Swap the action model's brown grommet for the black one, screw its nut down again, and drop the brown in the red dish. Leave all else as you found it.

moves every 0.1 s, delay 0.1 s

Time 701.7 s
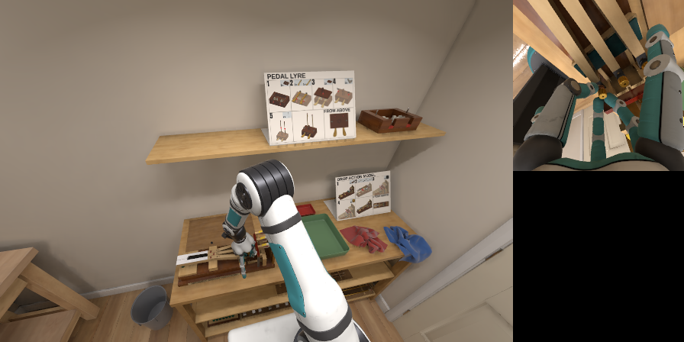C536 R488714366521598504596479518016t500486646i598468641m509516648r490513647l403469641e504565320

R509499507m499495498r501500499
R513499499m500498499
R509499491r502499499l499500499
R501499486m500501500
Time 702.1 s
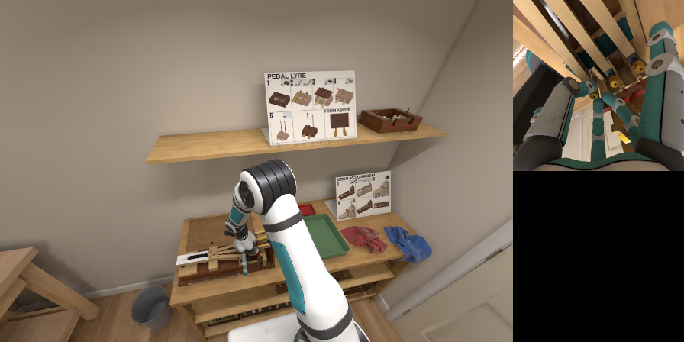C536 R491714366520598504596480518017t500482648i600467640m509512646r490513646l401468640e506565320

R495500489
R490499499t500504498
R493499508t500501500i502500499l499499499
R501499512m500496499
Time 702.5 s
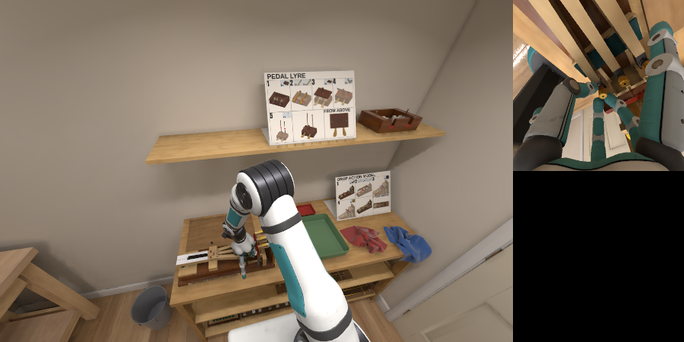C536 R488714366521598504596479519017t500486646i600467639m509516647r490513647l400468639e504565320

R509499507m500495499r501500500
R513499499m500498500r503499499
R509499491i500499500l499500500
R501499486
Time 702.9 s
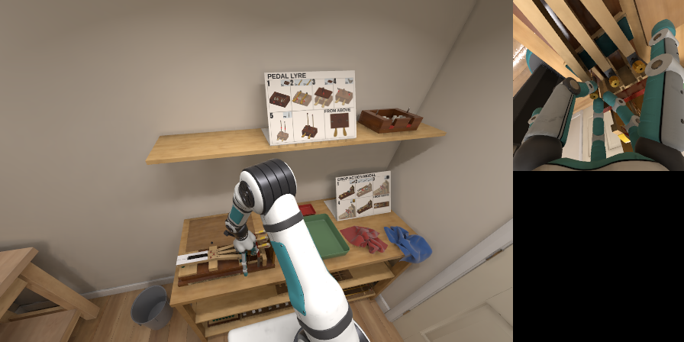C536 R491714366520598504596480519017t500482648i602467638m509512647r491513647l399467638e506564320

R495500489t500504498l499500500
R490500500t500503498m500501500
R493500508t500501500i501500499m499499499l499500499
R501499512t500499500
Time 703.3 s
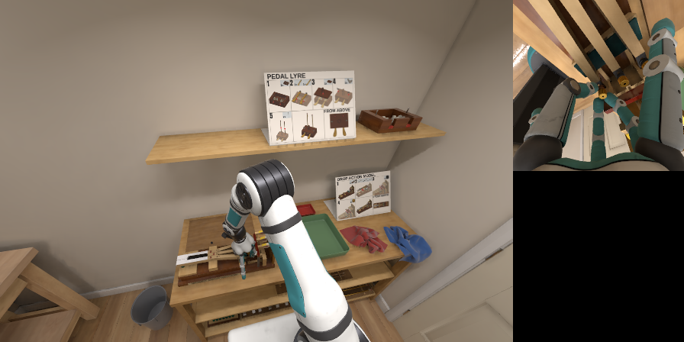C536 R488714366521598504596479519017t500486646i602466638m510516648r490513647l398467638e504565320

R509498507i501500499m499496498
R513498499
R509499491i501500499m500499500l499500499
R501500486i502500499m500500501l498499499
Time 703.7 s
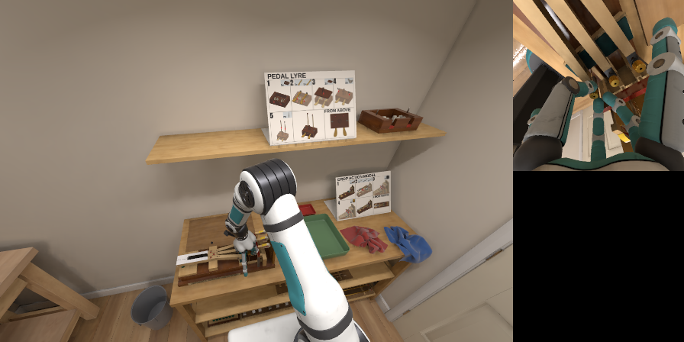C536 R491714366520598504596479519017t500481647i603466638m509512646r491513647l397467637e506564320

R494500489t500504499
R489499500t500504499
R494499508t500501500i501499499m500499499l499500499
R501499512
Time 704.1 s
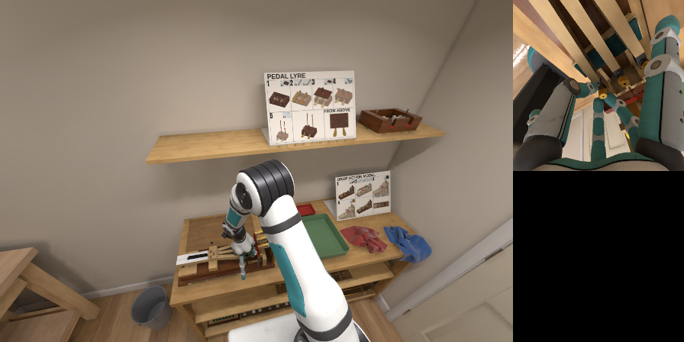C536 R488714366521598504596479519017t500486646i605466636m509516648r490513647l395466636e504565320

R509499507m500496497
R513499499m500499499
R509499491t500499500i501500499l499499499
R501499486
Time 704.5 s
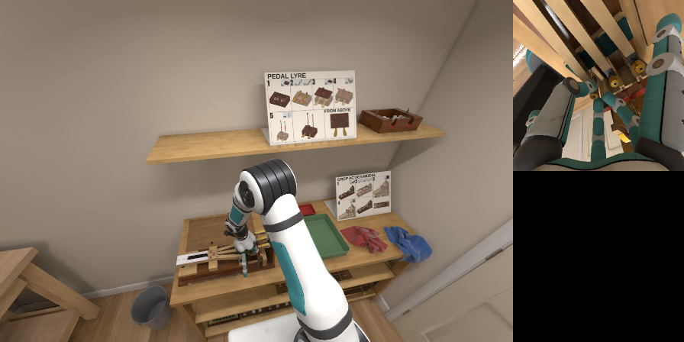C536 R491714366520598504596480519017t500481648i606465635m509512646r491513647l394466635e506564320

R495500489t500504499
R490500500t500503499
R493500508t500501500i502500499l498500499
R501499512
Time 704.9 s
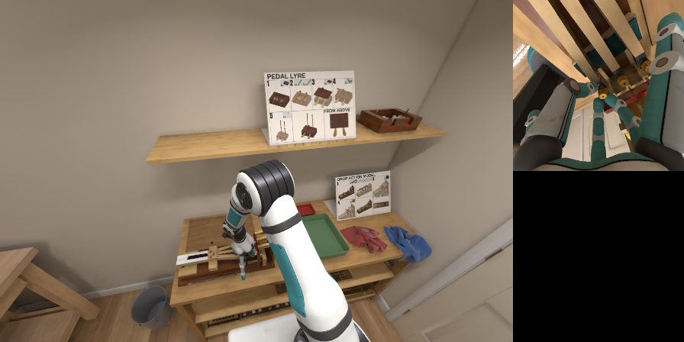C536 R488714366521598504596479519017t500485646i607465634m510516647r490513647l393465634e504565320

R509498507i501500499m499496499
R513499499
R509499490m499500500
R501499486t500501499
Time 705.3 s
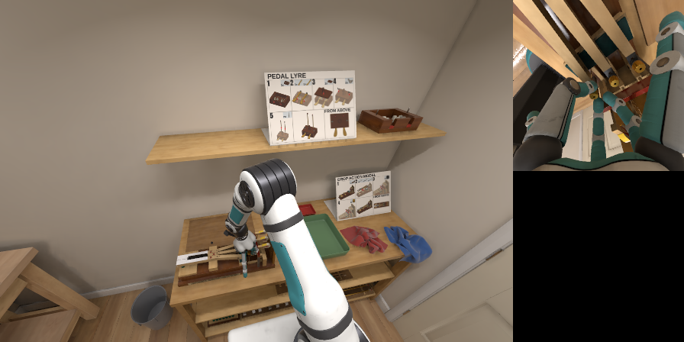C536 R491714366520598504596480519017t500482648i608465634m509512646r491513647l392465634e506564319

R495500490t500503498
R490500500t500503498
R493500508t500501500i501499499m501499500l499500499
R501499512m501496499
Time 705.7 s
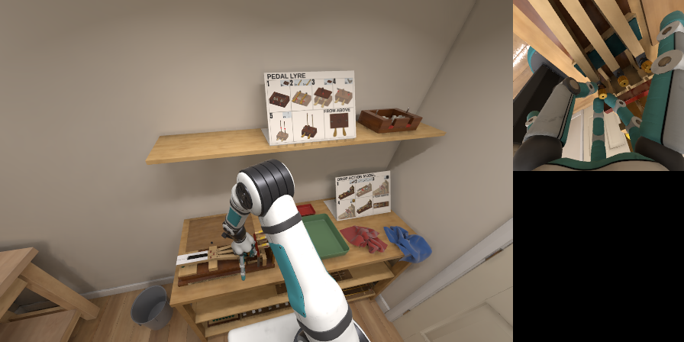C536 R488714366521598504596479519017t500485646i608465633m509516648r490513647l392465634e504565320

R509498507m500495499
R513498499m500499499
R508499490i501500499l499499499
R501500485m500501500
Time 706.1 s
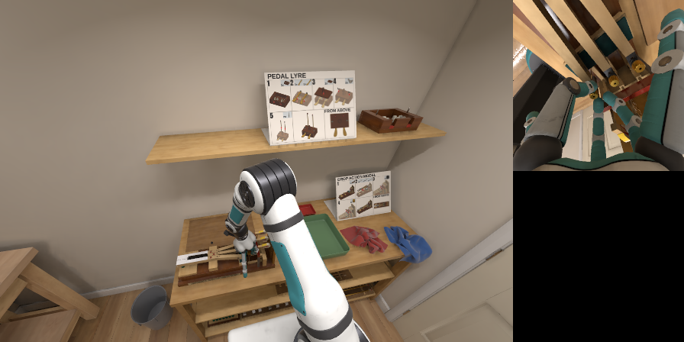C536 R491714366520598504596479519017t500482648i609464633m509512646r491513647l391465633e506564319

R495500489
R490499500
R493499509i501500499l499500499
R501499513m500496499
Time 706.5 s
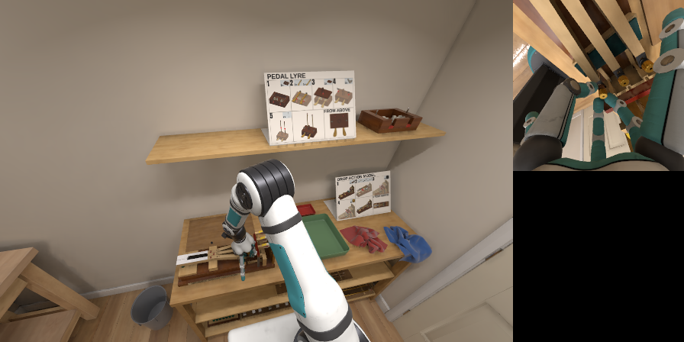C536 R488714366521598504596479519018t500485647i610464632m510516648r490513647l390464632e504565320

R509499507m499495499
R513499499m499498500
R509499490
R501499485t500501499
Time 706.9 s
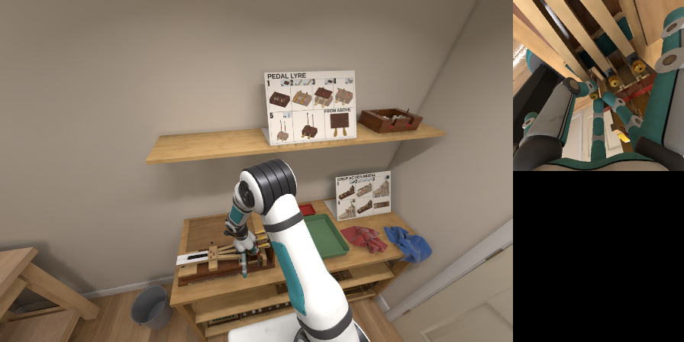C536 R491714366520598504596480519017t500482648i610464631m509512647r491513647l390464631e506564319

R494500489t500503498m500501500
R490499500
R494500509i501499500m500499499l499500499
R501499513m501496498
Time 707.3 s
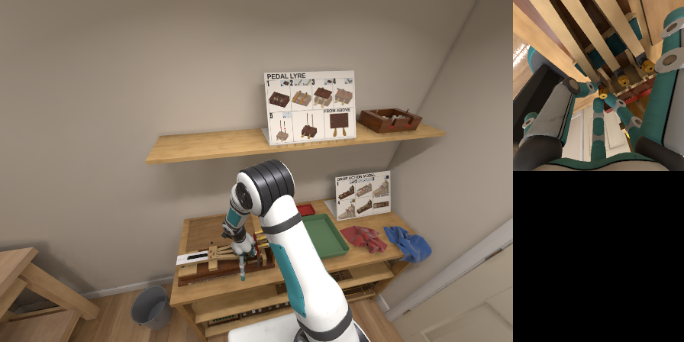C536 R488714366521598504596479519018t500485646i611464631m509516648r490513647l390464631e504565320

R508499507m500495498
R513499499m500498500
R509499490m499500500
R501499486t500501500m500501500
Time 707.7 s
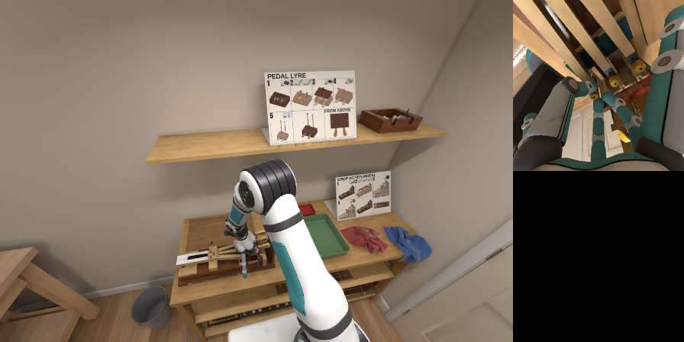C536 R491714366520598504596479519017t500481647i611464631m509512647r491513647l389464630e506564319

R498500487t500503499
hold
Ri501500499
Rm499499500
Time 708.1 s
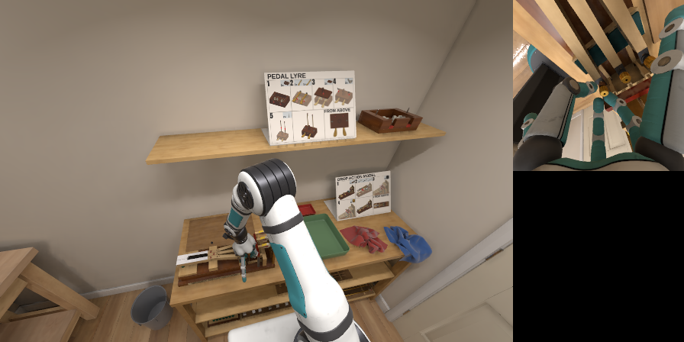C536 R490714363520598504596479519016t500484646i611464631m510514647r491513647l389464630e505564319

R501499499
R497499501
R492499505
R494499509m500498499
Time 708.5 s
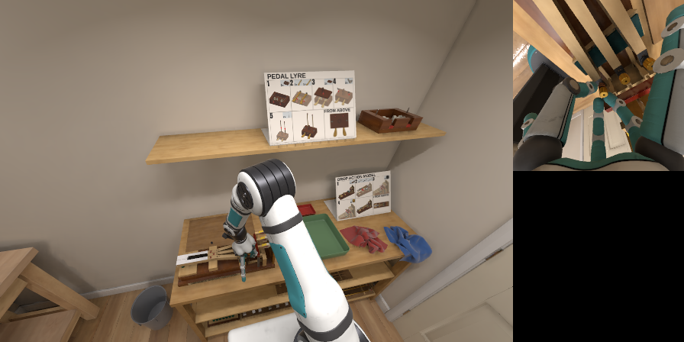C536 R488714364521598504596479519017t500484646i612464630m508517648r491513647l389464630e504565319

R501499512m501495498
R509499507m500494498
R513498499m500498499
R509498491m500501500l499499500
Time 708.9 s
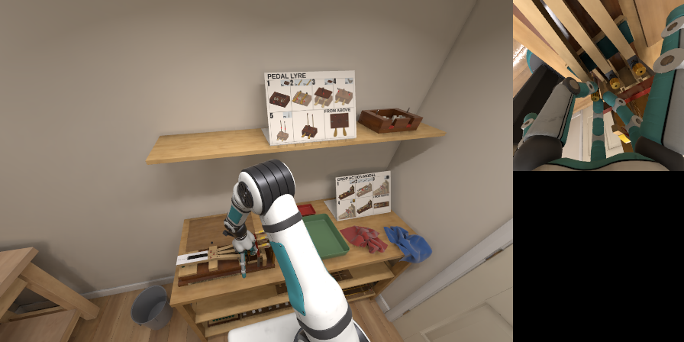C536 R491714367520598504596479519016t500483647i612464630m509511646r490513647l389464630e506565320

R500499486
R494500490
R490499500t500503499
R494500508t500501500
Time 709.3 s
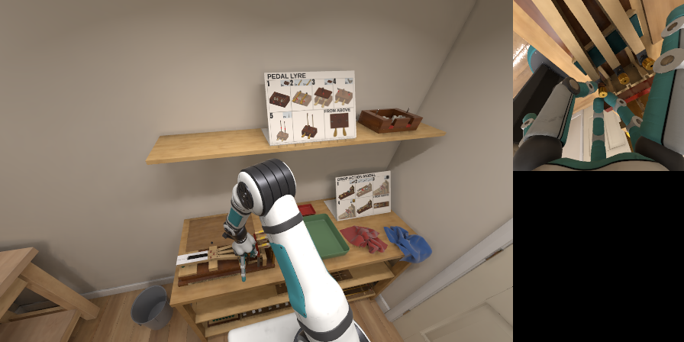C536 R489714364521598504596479519017t500484646i612464630m509516647r491513647l388463630e504564319

R501500512m500496499
R508499507m499495499
R513498499t500499500m499498500
R509498491
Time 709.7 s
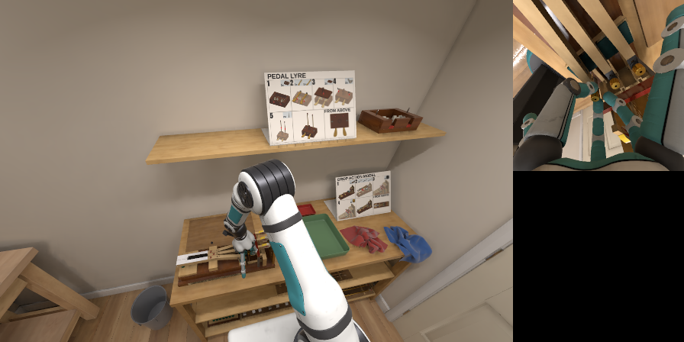C536 R491714367520598504596479519016t500483647i612464630m509512647r490513647l388463630e506565320

R501499486m500501500
R494500490t500504499
R489499500t500503499
R493499508t500501500
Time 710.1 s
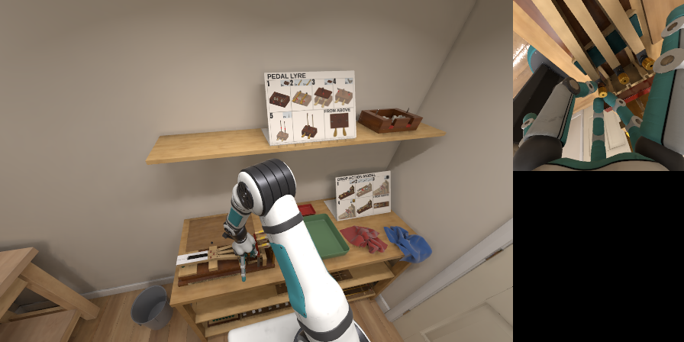C536 R488714365521598504596479519017t500485647i612464630m509517648r491513647l388463630e504564319

R501499512m500495498
R509499507
R513499499m500498499
R509499491
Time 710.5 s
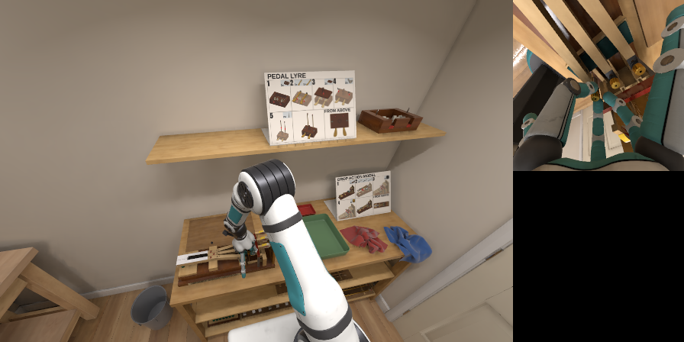C536 R491714367520598504596479519016t500483647i612464630m509512646r490513647l388463630e506565320

R501499486t500501499l499500500
R494500490t500503498m500501500
R490499500
R494500508
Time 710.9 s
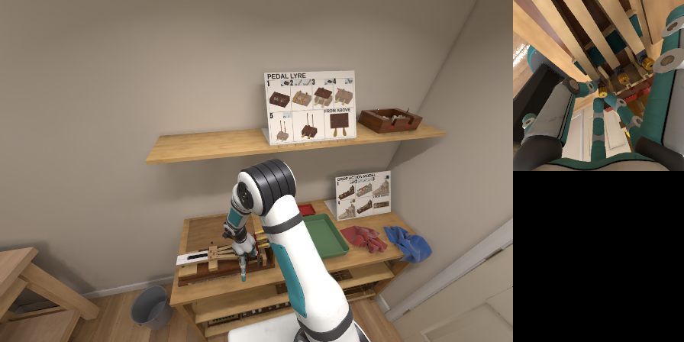C536 R488714365521598504596479519018t500484646i612464630m509517647r491513647l388464630e504564319

R501500512m500496499l499500499
R508499507t500500501m499495499
R513498499m500498500
R509498491l498499498
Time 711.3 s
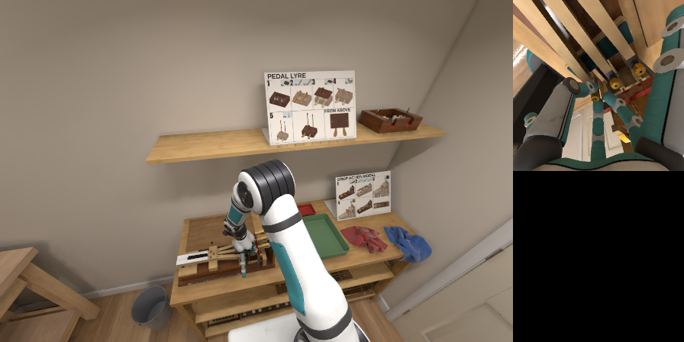C536 R491714367520598504596479519016t500483647i612464630m509512646r490513647l389464631e506565320

R501499486t500501499
R494500490t500503498
R490500500t500502498l499500499
R493500508t500501500m499499499
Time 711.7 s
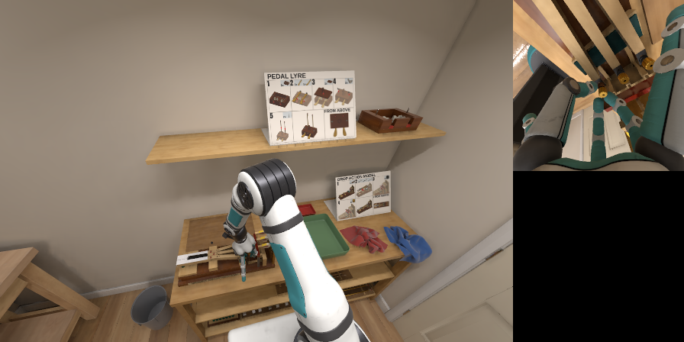C536 R488714365521598504596479519017t500484646i612464630m510516648r491513647l388463630e504564319

R501499512
R509498507m499496498
R513498499l498499498
R509499491t500499500
